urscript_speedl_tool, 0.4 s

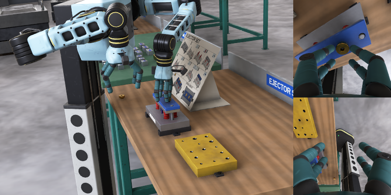R -109 403 1261, -3 99 14, -97 0 -25, 70, tips 19 -44 131, 19 43 131, -19 43 131, -19 -43 131. L 21 572 1588, -8 100 2, -24 0 -97, 31, tips 19 24 131, 19 -23 131, -19 -23 131, -19 23 131. Base. Camera 1521, -3 34 94, 100 8 0

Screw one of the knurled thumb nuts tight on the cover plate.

speedl(in_tool([0.000, 0.000, 0.000, 0.00, 0.00, 0.00]), a=5) # right
rq_move(94) # right
set_thumb([0.000, 0.000, 0.000]) # right
set_index([0.000, 0.000, 0.000]) # right
set_middle([0.000, 0.000, 0.000]) # right
set_ring([0.000, 0.000, 0.000]) # right
speedl(in_tool([0.012, 0.031, -0.002, -0.16, 0.00, -1.91]), a=5) # left
rq_move(186) # left
set_thumb([0.000, 0.000, 0.000]) # left
set_index([0.000, 0.000, 0.000]) # left
set_middle([0.000, 0.000, 0.000]) # left
set_ring([0.000, 0.000, 0.000]) # left
set_base([0.000, 0.000, 0.000])
